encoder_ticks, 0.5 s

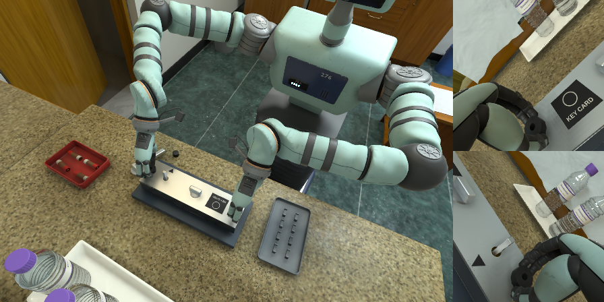R joints 101 80 -89 101 94 -50 44, 624 -261 82, -1 0 -100, 94 35 -1, 22, tips 11 23 104, 20 58 105, 5 57 105. L joints 108 36 -81 95 89 -102 127, 596 0 83, 0 1 -100, -99 -16 0, 22, tips 14 -23 104, 20 -58 105, 6 -58 105. Torso joints 120. Base. Camera 852 72 646, -56 -27 -79, -52 85 8
3202,2962,1038,3200,3115,1482,2550,22,11,23,104,20,58,105,5,57,105,3275,2461,1121,3132,3057,885,3492,22,14,-23,104,20,-58,105,6,-58,105,120,0,0,2048

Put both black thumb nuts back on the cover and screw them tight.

3331,2796,925,3185,3134,945,3615,7,14,30,102,19,53,104,5,53,103,3116,2562,1303,3097,3143,1286,2397,7,13,-32,102,19,-53,104,6,-52,104,119,0,0,2048
